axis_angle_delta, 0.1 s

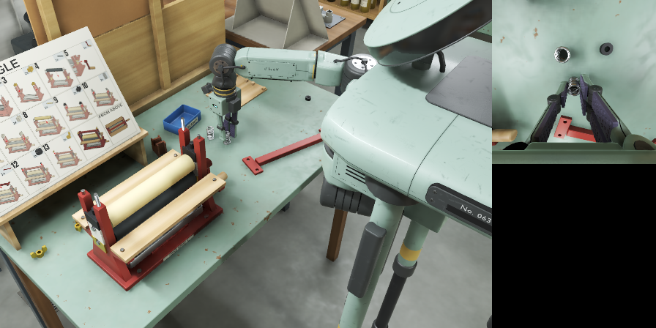R 720 -155 41, 0 -1 -100, -1 -100 1, 21. Base. Camera -56 650 928, 48 -56 -67, -76 -65 0

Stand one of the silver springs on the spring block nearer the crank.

position: 0.0 0.0 0.9; gripper: 1.5
